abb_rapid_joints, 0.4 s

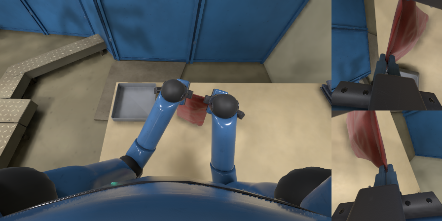R joints -9 -2 141 -13 -102 -69, 474 -207 1119, 61 -14 -78, 73 -29 62, 6. L joints -38 16 117 -6 -95 -75, 516 -89 1120, 55 -29 -78, -75 24 -62, 8. Torso joints 776. Base. Head 0 60. Camera 97 0 1685, 50 0 -87, 0 -100 0
T_ROB_R: MoveAbsJ [-8.6,-1.8,141.3,-13.4,-102.4,-68.9], vmax, fine, tool0;
T_ROB_R: g_MoveTo 5.5;
T_ROB_L: MoveAbsJ [-37.5,16.4,117.3,-6.2,-95.5,-74.9], vmax, fine, tool0;
T_ROB_L: g_MoveTo 7.9;
Set_torso [776.1];
Set_base [0.0,0.0,0.0];
Set_head [0.0,60.1];

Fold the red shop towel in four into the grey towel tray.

T_ROB_R: MoveAbsJ [-13.3,6.0,141.0,-13.7,-105.4,-72.5], vmax, fine, tool0;
T_ROB_R: g_MoveTo 5.8;
T_ROB_L: MoveAbsJ [-34.3,17.7,123.6,-9.9,-99.6,-73.9], vmax, fine, tool0;
T_ROB_L: g_MoveTo 7.1;
Set_head [-0.1,60.1];
